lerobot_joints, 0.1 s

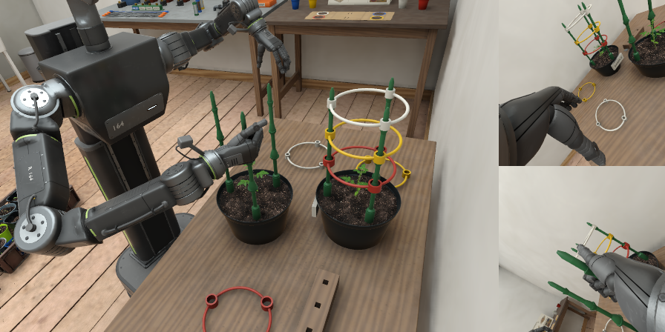R joints 54 33 -58 100 136 -20 30, 514 57 358, -36 91 22, 92 38 -7, 0, tips 55 80 66, 19 40 60, 4 39 57, -10 37 52, -25 36 47. L joints -66 58 96 139 91 -81 17, 296 417 312, 0 0 -100, -100 0 0, 81, tips 13 10 103, 18 -89 104, 3 -90 105, -11 -90 102, -24 -88 86. Torso joints 647. Base. Camera 943 -407 737, -55 56 -62, 77 63 -11
{"right_j1.pos": 53.9, "right_j2.pos": 33.1, "right_j3.pos": -58.0, "right_j4.pos": 100.1, "right_j5.pos": 136.0, "right_j6.pos": -19.8, "right_j7.pos": 30.4, "right_grip.pos": 0, "right_thumb_x.pos": 55.2, "right_thumb_y.pos": 80.2, "right_thumb_z.pos": 66.3, "right_index_x.pos": 19.0, "right_index_y.pos": 39.5, "right_index_z.pos": 60.4, "right_middle_x.pos": 4.3, "right_middle_y.pos": 39.5, "right_middle_z.pos": 56.8, "right_ring_x.pos": -9.9, "right_ring_y.pos": 37.2, "right_ring_z.pos": 51.8, "right_little_x.pos": -24.6, "right_little_y.pos": 36.4, "right_little_z.pos": 47.2, "left_j1.pos": -66.4, "left_j2.pos": 58.4, "left_j3.pos": 95.9, "left_j4.pos": 138.6, "left_j5.pos": 90.6, "left_j6.pos": -81.1, "left_j7.pos": 17.3, "left_grip.pos": 100, "left_thumb_x.pos": 12.7, "left_thumb_y.pos": 10.4, "left_thumb_z.pos": 103.3, "left_index_x.pos": 17.7, "left_index_y.pos": -89.0, "left_index_z.pos": 104.3, "left_middle_x.pos": 3.4, "left_middle_y.pos": -89.5, "left_middle_z.pos": 105.2, "left_ring_x.pos": -10.5, "left_ring_y.pos": -90.1, "left_ring_z.pos": 102.1, "left_little_x.pos": -23.6, "left_little_y.pos": -87.9, "left_little_z.pos": 85.7, "t1.pos": 646.6, "forward.pos": 0.0, "left.pos": 0.0, "turn_left.pos": 0.0}

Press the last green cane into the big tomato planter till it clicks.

{"right_j1.pos": 53.8, "right_j2.pos": 33.2, "right_j3.pos": -57.9, "right_j4.pos": 100.3, "right_j5.pos": 136.1, "right_j6.pos": -19.7, "right_j7.pos": 30.5, "right_grip.pos": 0, "right_thumb_x.pos": 54.4, "right_thumb_y.pos": 80.1, "right_thumb_z.pos": 67.1, "right_index_x.pos": 19.3, "right_index_y.pos": 39.7, "right_index_z.pos": 58.3, "right_middle_x.pos": 4.3, "right_middle_y.pos": 40.6, "right_middle_z.pos": 54.6, "right_ring_x.pos": -9.8, "right_ring_y.pos": 38.2, "right_ring_z.pos": 50.2, "right_little_x.pos": -24.7, "right_little_y.pos": 36.9, "right_little_z.pos": 46.8, "left_j1.pos": -66.4, "left_j2.pos": 58.2, "left_j3.pos": 95.9, "left_j4.pos": 138.8, "left_j5.pos": 90.5, "left_j6.pos": -81.0, "left_j7.pos": 17.3, "left_grip.pos": 100, "left_thumb_x.pos": 12.7, "left_thumb_y.pos": 10.4, "left_thumb_z.pos": 103.3, "left_index_x.pos": 17.7, "left_index_y.pos": -89.0, "left_index_z.pos": 104.3, "left_middle_x.pos": 3.4, "left_middle_y.pos": -89.5, "left_middle_z.pos": 105.2, "left_ring_x.pos": -10.5, "left_ring_y.pos": -90.1, "left_ring_z.pos": 102.1, "left_little_x.pos": -23.6, "left_little_y.pos": -87.9, "left_little_z.pos": 85.7, "t1.pos": 647.0, "forward.pos": 0.1, "left.pos": 0.0, "turn_left.pos": 0.0}
